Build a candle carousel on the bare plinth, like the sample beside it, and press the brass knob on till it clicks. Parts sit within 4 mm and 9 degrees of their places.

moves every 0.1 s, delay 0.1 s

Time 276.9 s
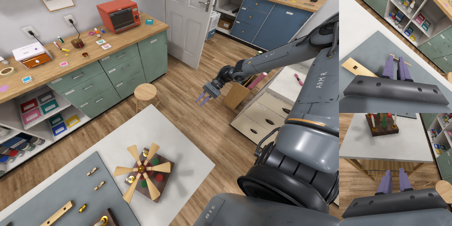C559 R541640349438566458427472562023e602533322 L313660186438566543535474590015e409576117

R499500500501501500500 L504498508506484493500
L505499508506485493500
L505498508505485493500
L504499508505485493500
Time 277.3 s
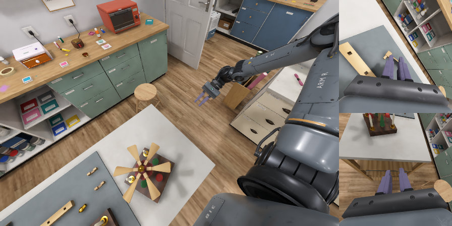C559 R540640349437566460428471563023e602533322 L315659189436570533507462592015e408578118

L505499509506485493500
L506499509506485493500
L506500508505485493500e494506510
L505500509505484493500
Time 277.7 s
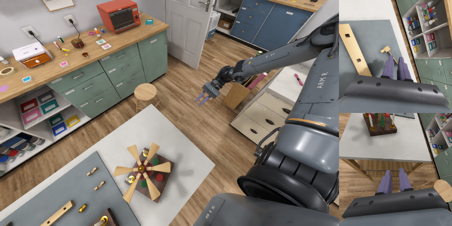C559 R540640349437566460428470563023e602533322 L317658193437574524481455587015e407581121

L504500508506484493500
L505501508506485493500
L506501508505485493500
L505500508505485493500
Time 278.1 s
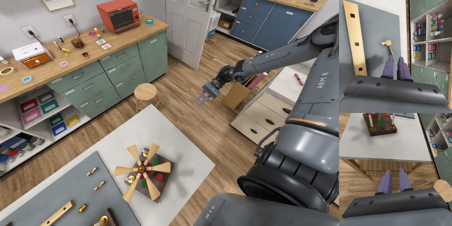C559 R540639349437566460428470563023e602533322 L320658197441579517456451576015e404584126

L505501507505484493500
L505501506505485493500
L504501506505486494500
L503500505505487494500
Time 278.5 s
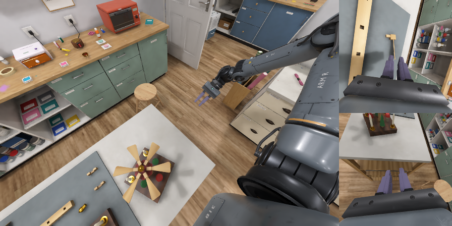C559 R540640349437566460428470563023e602533322 L322658200446583511437451561015e402588132

L503501503504490495500
L502500502502494497500
L501500501501496499500
L500500501501498499500
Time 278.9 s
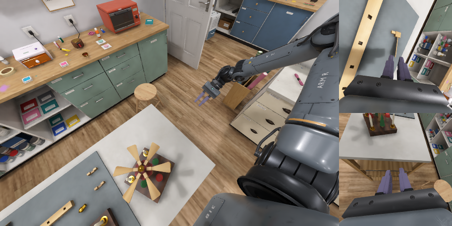C559 R540640349437566460428470563023e602533322 L323658201451587507424453545015e400591136

hold
L500500500
hold
hold
hold
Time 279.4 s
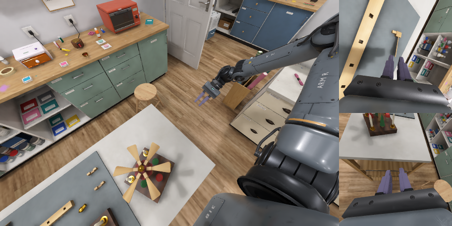C559 R540640349437566460428470563023e602533322 L323658202452587507423454543015e400591137

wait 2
L496507501501499501500
L492515502503499502500
L489521502504499503500
L487522502504499503500
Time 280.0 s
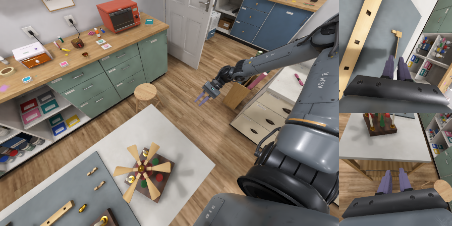C559 R540640349437566460428470563023e602533322 L321663202450586509423451541015e400592137

L487521503503499502500
L489518504502500501500
L492514503
L494510501
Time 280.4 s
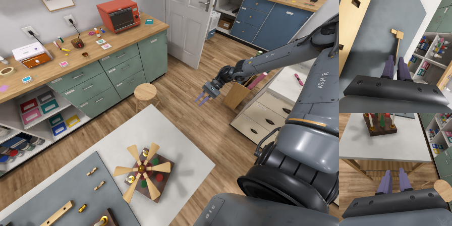C559 R540640349437566460428470563023e602533322 L316671204448585512424448539015e401596140

L496506501
L497503501
hold
hold
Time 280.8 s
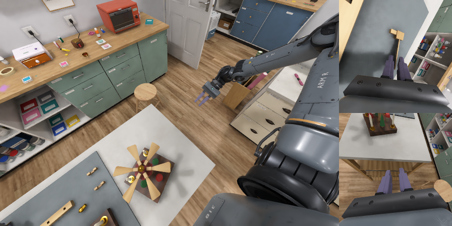C559 R540640349437566460428470563023e602533322 L314674204448584512424448539015e401598142

L501500500500500500485
hold
hold
hold
hold
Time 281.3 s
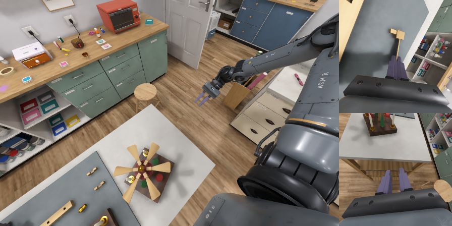C559 R540640349437566460428470563023e602533322 L314674204448584512424448539002e401598142

hold
L500491500
L500480500
L499469500
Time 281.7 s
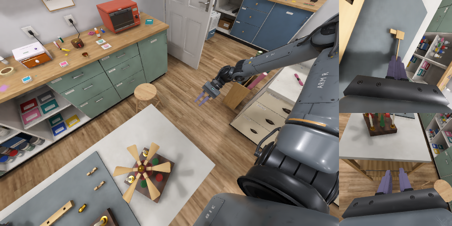C559 R540639349437566460428470563023e602533322 L314671204448584512424448539002e401598141

L499465499
L500470500
L500478500
L500487500
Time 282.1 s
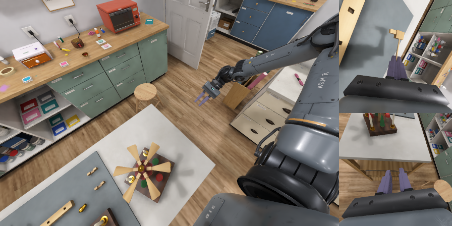C559 R540640349437566460428470563023e602533322 L314658204448584512424448539002e400593140

L500494500
L500498501
hold
L500500500
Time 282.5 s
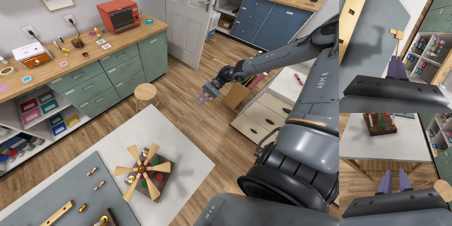C559 R540640349437566460428470563023e602533322 L314655204448584512424448539002e399592139

hold
B500500501
B500500508
B500500522
B500500537
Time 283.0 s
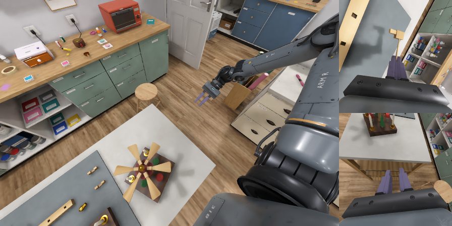C559 R539639349437566459428470563023e602533322 L314655202448584511424448538002e399592139

B500500550
B500500560
B500500567
B500500570
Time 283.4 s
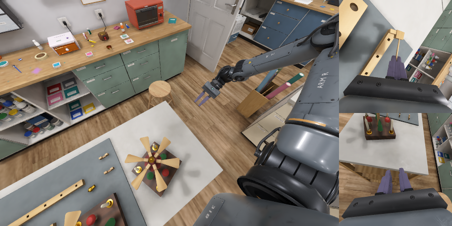C559 R539640349438566458427470562023e604533321 L316656199448584511423448537002e401592140

B500500569
B500500564
B500500557
B500500546
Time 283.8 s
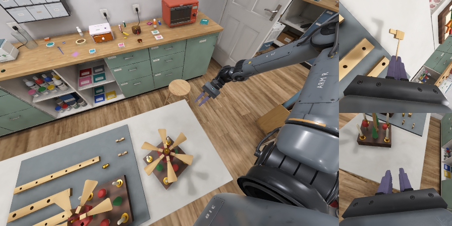C560 R539639347438566458427471562023e604533319 L316655197448584511423448537002e401591137

B500500532
B500500517
hold
hold
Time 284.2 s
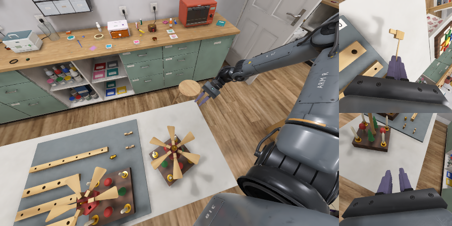C560 R539640347437566460428471563023e602533320 L313656202448584512424448539002e399592138

hold
hold
hold
L505490503502503500500
L510479507504507500500
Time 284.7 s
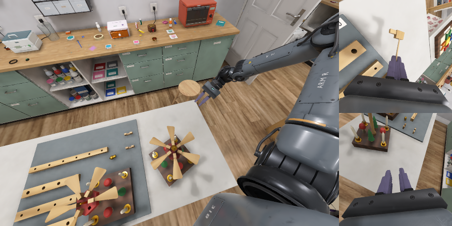C560 R539640347437566460428470563023e602533320 L313656202448584512424448539002e399592138

L515468510506511500500
L520461514508514500500
L524459517510516500500
L527461518510517500500
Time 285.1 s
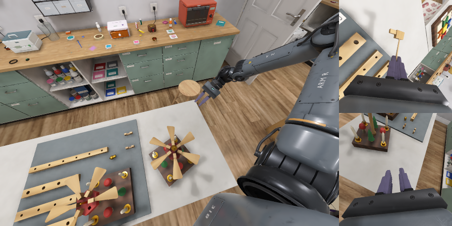C560 R540640347437566460428470563023e602533320 L319645206450583524429444544002e400586130

L530463518510517500500
L531465519510516500500
L533468521510516500500
L534470521510517500500
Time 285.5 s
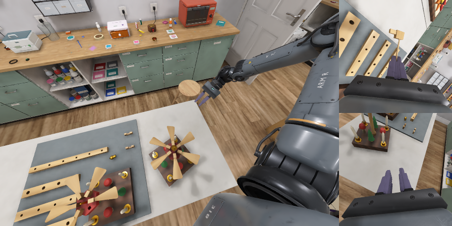C560 R540640347437566460428470563023e602533320 L331628213458577547442437551002e405577120

L536473521510517500500
L537475521510517500500
L537478522510516500500
L538479522510516500500
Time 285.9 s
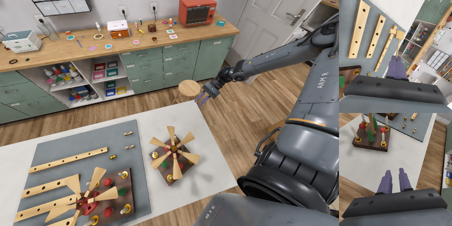C560 R540640347437566460428470563023e602533320 L348614224474568569457428555002e409569114

L539481521510516500500
L539483520510517500500
L539486520510517500500
L539487521510516501500
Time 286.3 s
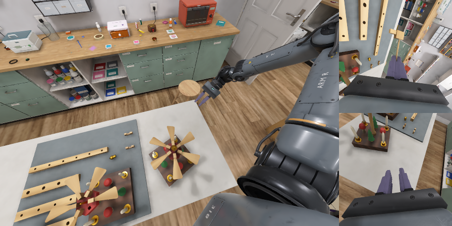C560 R540640347437566460428470563023e602533320 L365606233493556582471420552002e411564111

L539488520509516501500
L539490519509516500500
L538491519510516500500
L538492519510516500500
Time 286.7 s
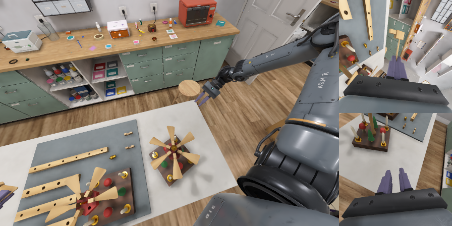C560 R540640347437566460428470563023e602533320 L381601241511546588482414547002e410565112

L536493518510516500500
L535494516509516500500
L534495515509516500500
L533496515510516500500
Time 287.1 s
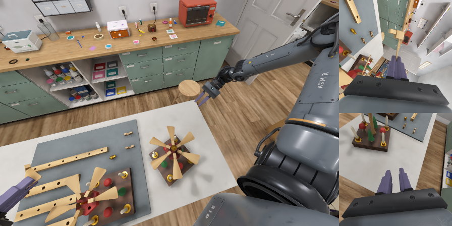C560 R539640347437566460428470563023e602533320 L399597250535531588494407535002e407573116

L531497514510516500500
L529497512509516501500e491522521
L526497510509516501500e491518522
L522498508508514500500
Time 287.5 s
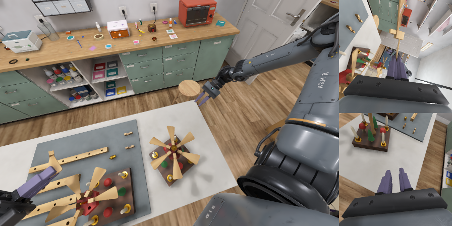C560 R540640347437566460428470563023e602533320 L413596256556519581502402522002e403584125

L516499506506511500500
L511500504504507500500
L506499502502504500500
L503500501501502500500
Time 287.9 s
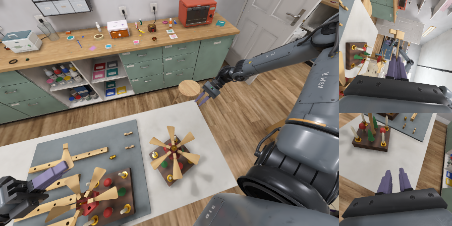C560 R539640347437566460428470563023e602533320 L421595259569512571505401511002e400589133

hold
hold
hold
hold
R500500501500501500500
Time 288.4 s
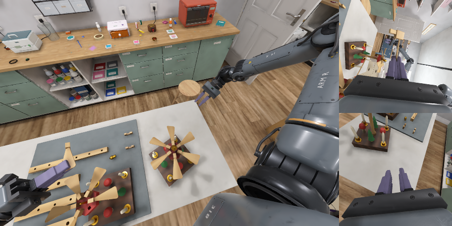C560 R540640347437566460428470563023e602533320 L422595259570511570505401510002e400590134

R499500502500503501500
R498500502499504501500
R497501503499506502500
R496501504498508503500e516510495
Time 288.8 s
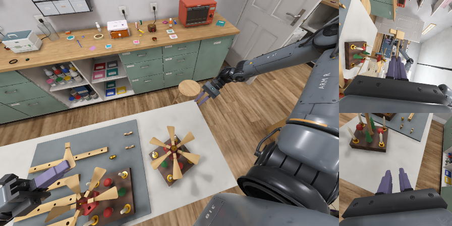C560 R539640348434565462432470567023e603534319 L422595259570511570505401510002e400590134

R495501504498509503500e519513494
R492502504497511503500e519514494
R489502504496512504500e519517494
R485502504495512505500e519521494
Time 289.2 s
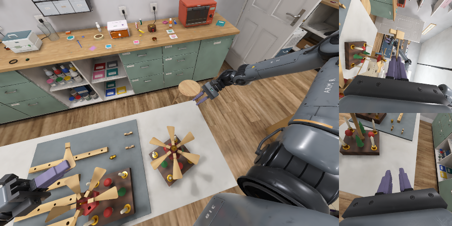C560 R536641350426560470445470578023e610539317 L422595259570511570505401510002e400590134

R482503503494512506500e518525495
R477502502493513507500e516528496
R472502500492512507500e515532496
R467501498491511507500e511534498
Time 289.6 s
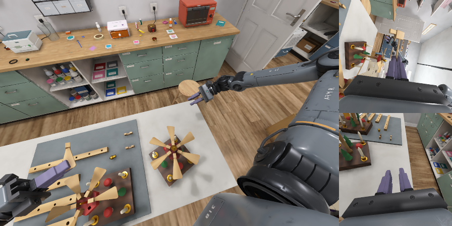C560 R527642351416550480463474589023e618550315 L422595259570511570505401510002e400590134

R461498497491510507500e507536500
R456496494490509508500e501536503
R450493491489507508500e495537506
R447490487488505507500e491539507
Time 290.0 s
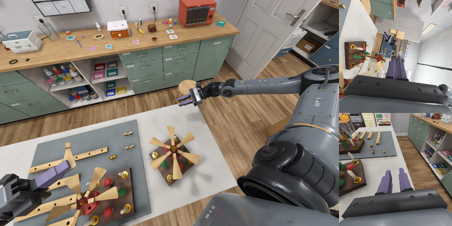C560 R511641350409539485477483596023e621567315 L422595259570511570505401510002e400590134

R443484484489503507500e486536509
R440480480490502507500e479533512
R438476476490500506500e473528515
R439473471491498505500e469524516
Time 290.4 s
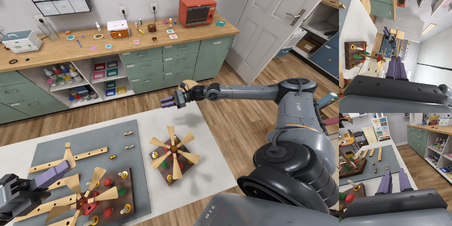C560 R486635343405527485483498599023e615583319 L422595259570511570505401510002e400590134

R440468468492497504500e466520516
R444467464493495503500e463515516
R448465461495494502500e461510516
R452465459497494501500e460506515
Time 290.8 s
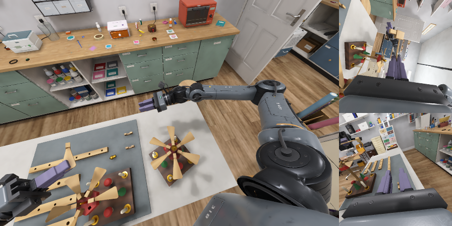C560 R457620326405518475477511597023e600592327 L422595259570511570505401510002e400590134

R458466458498494501500e460499514
R463466457499494500500e461494513
R468469458500494499500e462492511
R473472459501495499500e464489509
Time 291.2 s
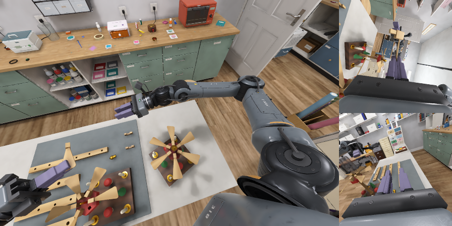C560 R439604307407516466468513594023e582592333 L422595259570511570505401510002e400590134

R478475461502495499500e468487507
R482479464502495499500e470488505
R486482469503496499500e474486504
R489485473503497499500e478486503
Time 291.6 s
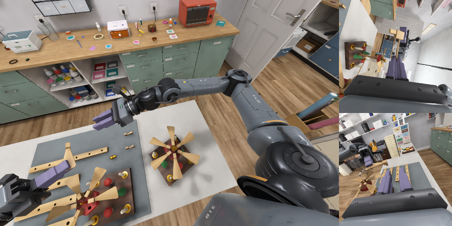C560 R429594290410519460461511592023e567587336 L422595259570511570505401510002e400590134

R492488477502497499500e483488502
R494491481502498499500e485490501
R496494486502499500500e488492500
R497496491501499500500
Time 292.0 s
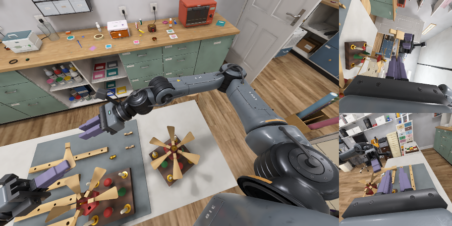C560 R426589281412522458458508591023e558581337 L421595259570511570505401510002e400590134

hold
hold
hold
R500500500
hold
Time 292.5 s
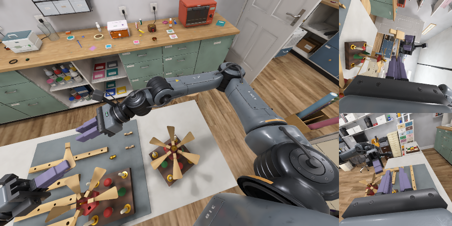C560 R425588279412522457457507590023e556580337 L421595259570511570505401510002e400590134

R500500500500500500510
hold
hold
hold
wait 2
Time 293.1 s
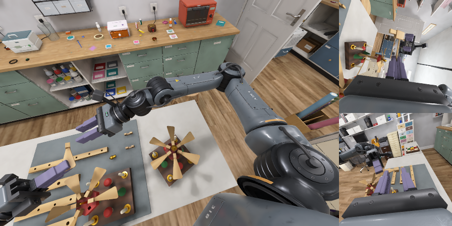C560 R425588279412522457457507590033e556580337 L422595259570511570505401510002e400590134

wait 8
R491502496501499500500
R482504491502498501500
R478505489
R479505490501499501500
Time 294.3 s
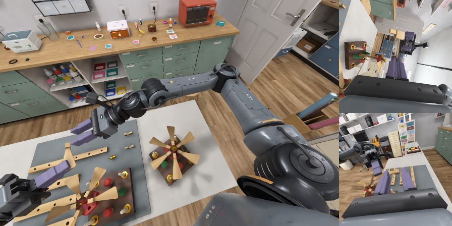C560 R420590277413522456456505590033e552581336 L421595259570511570505401510002e400590134

R482505491
R486504493
R491503495
R495501498
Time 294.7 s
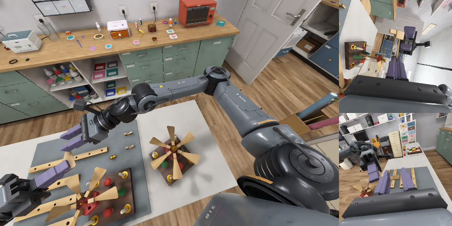C560 R413591273413522455455505589033e543582334 L421595259570511570505401510002e400590134

R498500499
hold
R500500500500500500467
hold
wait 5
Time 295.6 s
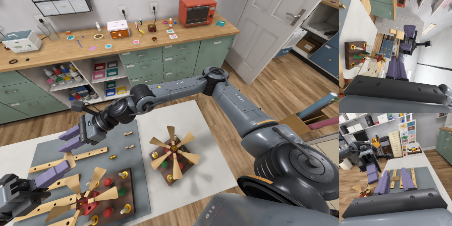C560 R412592273413522455455505589033e542583334 L422595259570511570505401510002e400590134

hold
hold
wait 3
L500500500500500500517
hold
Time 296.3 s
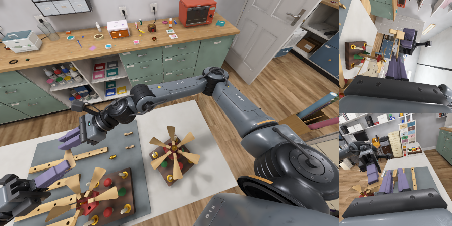C560 R412592273413522455455505589017e542583334 L421595259570511570505401510002e400590134

hold
hold
hold
hold
L496499495
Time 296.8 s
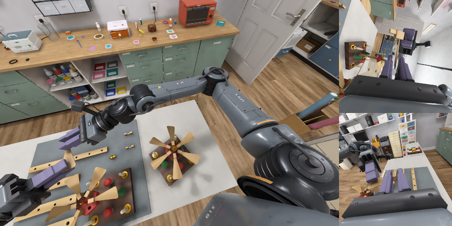C560 R412592273413522455455505589017e542583334 L422595259570511570505401510019e400590134

L489498488
L480497480
L473496473
L469495467
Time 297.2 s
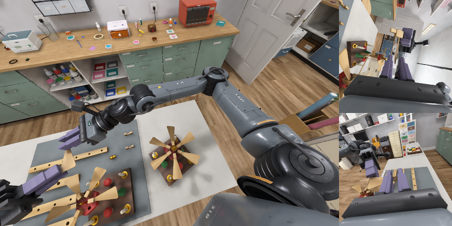C560 R412592273413522455455505589017e542583334 L417594254570511570505401510019e401587130

L468495463498501500500
L475498457495502499500
L485501451491502497500
R502501496501499498500 L492504447489503496500
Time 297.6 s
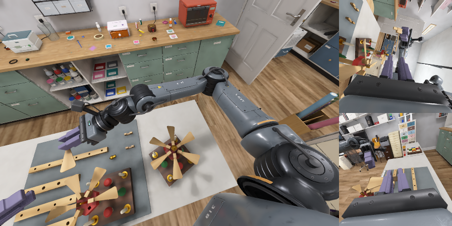C560 R412592273413522455455505589017e542583334 L404593238571513569505401514019e404578121

R504501490503497496500 L494506446489503497500
R505501484505496495500 L495508452491503498500
R506502480506495494500 L496508462494502498500
R507503478505495494500 L498507468495502498500e503489499
